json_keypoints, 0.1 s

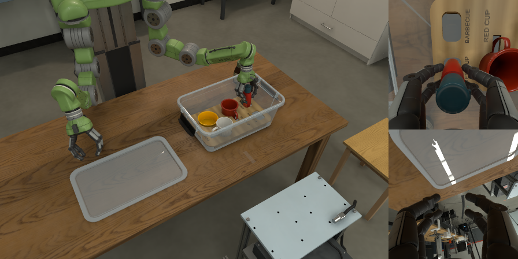R 582 -360 991, 50 -1 -87, 33 92 18, 47, tips 19 -32 146, 18 31 147, -18 31 147, -18 -31 147. L 486 491 843, 21 -1 -98, -6 -100 0, 33, tips 19 23 147, 18 -25 147, -18 -26 147, -18 24 147. Base. Camera 1461 -408 1939, -60 35 -72, 51 86 0
{"right": {"points": [521.8, -359.4, 1094.4, 570.7, -391.4, 984.4, 593.0, -329.2, 996.8], "thumb": [18.6, -32.0, 146.3], "index": [18.4, 31.3, 146.6], "middle": [-18.4, 31.5, 146.6], "ring": [-18.4, -31.1, 146.8]}, "left": {"points": [461.2, 492.3, 960.2, 484.3, 464.6, 842.7, 487.4, 517.1, 842.7], "thumb": [18.8, 23.4, 146.5], "index": [18.4, -25.2, 146.9], "middle": [-18.4, -25.8, 146.7], "ring": [-18.4, 24.3, 146.5]}, "base": [0.0, 0.0, 0.000]}

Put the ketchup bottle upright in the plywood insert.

{"right": {"points": [521.6, -359.5, 1094.5, 570.6, -391.3, 984.5, 592.9, -329.3, 996.9], "thumb": [18.6, -32.0, 146.2], "index": [18.4, 31.2, 146.9], "middle": [-18.4, 31.3, 147.1], "ring": [-18.4, -31.5, 146.8]}, "left": {"points": [461.2, 492.2, 967.4, 484.0, 458.5, 850.0, 487.7, 522.7, 849.9], "thumb": [18.8, 32.3, 146.5], "index": [18.4, -33.8, 146.9], "middle": [-18.4, -33.8, 146.7], "ring": [-18.4, 32.9, 146.5]}}
